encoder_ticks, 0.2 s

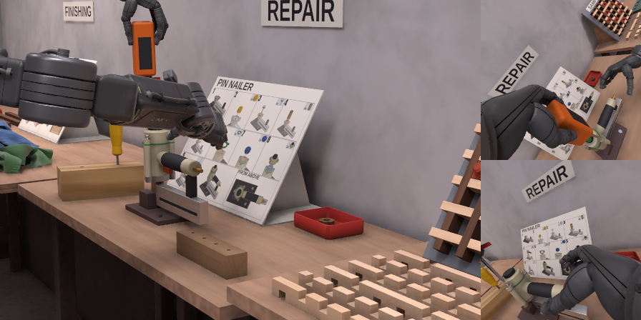R joints 93 87 -105 116 142 -23 10, 475 -237 196, -1 88 -47, 100 1 0, 71, tips 13 -3 105, 17 81 106, 4 81 105, -11 82 102, -23 82 89. L joints 139 12 -104 97 103 -64 61, 460 -80 368, 3 2 -100, -91 41 -2, 36, tips 15 -12 105, 20 -61 106, 4 -60 105, -10 -59 101, -24 -55 92. Torso joints 647. Base. Camera -239 -1509 422, 53 82 -19, 84 -54 0
3111,3037,857,3373,3662,1791,2157,71,13,-3,105,17,81,106,4,81,105,-11,82,102,-23,82,89,3625,2189,860,3151,3219,1322,2742,36,15,-12,105,20,-61,106,4,-60,105,-10,-59,101,-24,-55,92,647,0,0,2048

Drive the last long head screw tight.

3111,3038,857,3373,3662,1791,2157,71,13,-3,105,18,81,106,4,82,105,-11,82,102,-23,81,89,3614,2189,848,3178,3194,1339,2771,20,19,-59,83,17,-38,98,4,-44,99,-11,-52,99,-24,-55,92,647,0,0,2048
